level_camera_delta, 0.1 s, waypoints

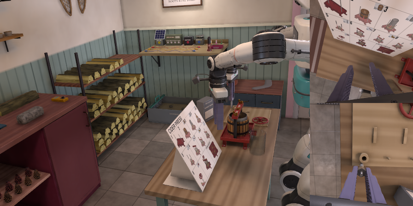R 414 711 1794, 0 100 0, -51 0 -86, 19. L 209 559 1132, 0 100 0, -2 0 100, 41. Base. Camera 1445, -3 36 93, 100 9 0

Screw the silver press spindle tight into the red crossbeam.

R495458487500488500489 L500499500500500500500 B500500500
